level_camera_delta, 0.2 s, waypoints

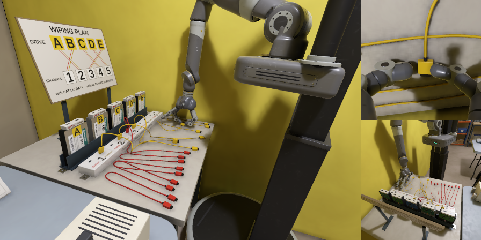R 52 435 978, -5 100 2, -90 -6 43, 23, tips 0 -23 158, 30 125 157, 0 23 162, -30 124 157. Base. Camera 454, 3 39 92, 100 -8 0

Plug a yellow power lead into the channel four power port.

R497504502500500500498t500500500i500501500m500498498r500500500 B500500500
